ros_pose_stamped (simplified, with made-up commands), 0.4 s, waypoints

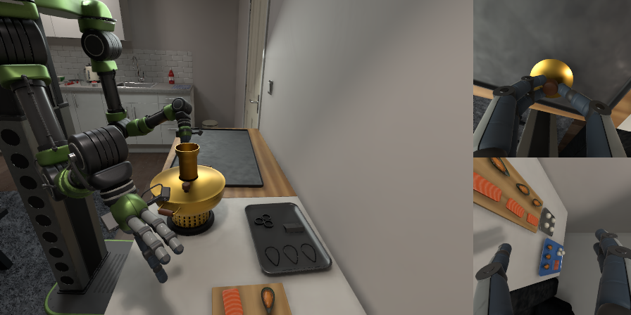R 554 -604 209, 67 -58 -46, 28 -38 88, 126, tips 0 -75 146, 12 74 147, -12 74 147. L 438 134 69, 0 0 -100, 31 -95 0, 15, tips 0 16 144, 12 -17 146, -12 -15 146. Camera 664 -884 547, 2 91 -42, 100 0 4
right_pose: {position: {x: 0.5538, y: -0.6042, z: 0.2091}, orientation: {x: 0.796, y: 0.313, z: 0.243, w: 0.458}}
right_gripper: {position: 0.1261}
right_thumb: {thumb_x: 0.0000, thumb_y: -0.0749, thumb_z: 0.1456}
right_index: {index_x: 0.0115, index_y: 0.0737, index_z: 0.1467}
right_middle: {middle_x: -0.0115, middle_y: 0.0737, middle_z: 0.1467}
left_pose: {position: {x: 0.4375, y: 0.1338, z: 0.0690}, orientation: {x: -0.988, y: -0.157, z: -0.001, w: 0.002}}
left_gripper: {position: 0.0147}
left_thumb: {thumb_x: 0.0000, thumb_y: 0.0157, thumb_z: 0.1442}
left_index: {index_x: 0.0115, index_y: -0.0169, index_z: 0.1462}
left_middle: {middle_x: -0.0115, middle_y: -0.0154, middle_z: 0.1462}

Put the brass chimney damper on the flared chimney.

right_pose: {position: {x: 0.5540, y: -0.6044, z: 0.2089}, orientation: {x: 0.796, y: 0.313, z: 0.243, w: 0.458}}
right_index: {index_x: 0.0115, index_y: 0.0736, index_z: 0.1468}
right_middle: {middle_x: -0.0115, middle_y: 0.0736, middle_z: 0.1468}
left_pose: {position: {x: 0.4547, y: 0.0630, z: 0.1518}, orientation: {x: -0.988, y: -0.156, z: 0.000, w: 0.002}}
left_gripper: {position: 0.0000}
left_thumb: {thumb_x: 0.0000, thumb_y: 0.0058, thumb_z: 0.1413}
left_index: {index_x: 0.0115, index_y: -0.0068, index_z: 0.1432}
left_middle: {middle_x: -0.0115, middle_y: -0.0074, middle_z: 0.1433}
